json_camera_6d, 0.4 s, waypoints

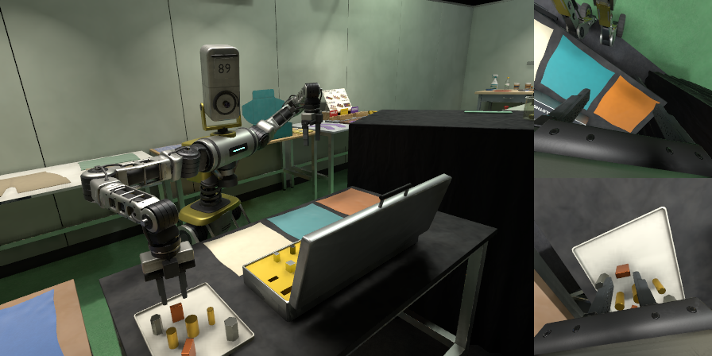R -221 279 743, 5 95 32, 89 -19 41, 35. L 196 -164 1358, 6 95 31, 53 -29 80, 110. Base. Camera 557, -6 -95 -31
{"right": {"position": [-0.221, 0.279, 0.743], "rotation": [-0.451, -0.261, 0.853, 0.891, -0.186, 0.414], "gripper": 0.035}, "left": {"position": [0.196, -0.164, 1.358], "rotation": [-0.848, -0.117, 0.517, 0.527, -0.291, 0.799], "gripper": 0.110}, "base": [0.000, 0.000, 0.000]}

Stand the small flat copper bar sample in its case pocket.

{"right": {"position": [-0.219, 0.316, 0.755], "rotation": [-0.451, -0.258, 0.854, 0.891, -0.184, 0.415], "gripper": 0.035}, "left": {"position": [0.196, -0.164, 1.358], "rotation": [-0.848, -0.117, 0.517, 0.527, -0.291, 0.798], "gripper": 0.110}, "base": [0.000, 0.000, 0.000]}
